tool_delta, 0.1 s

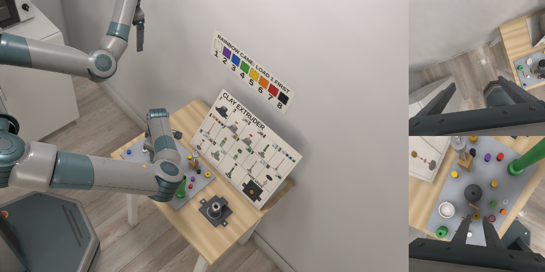R -18 1388 865, 0 100 0, -43 0 -90, 36. L -152 1124 1271, 0 100 0, 52 0 -85, 128. Base. Camera 1434, 11 81 58, 99 -13 0

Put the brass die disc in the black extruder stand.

R501499504 L500500500500500500500 B500500500
